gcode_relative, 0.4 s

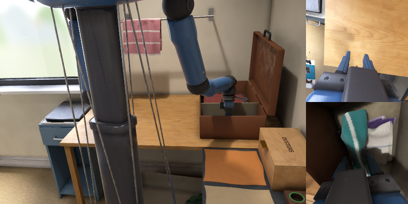R 442 -369 827, -22 -4 -97, 96 17 -23, 58. L 341 358 982, 20 4 -98, 20 -98 1, 41. Base. Camera -895 -507 1516, 85 37 -38, 37 -93 -8

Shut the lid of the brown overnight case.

T1 G91 G1 X4.6 Y1.4 Z18.6 A0.4 B-2.4 C0.3 S57.7
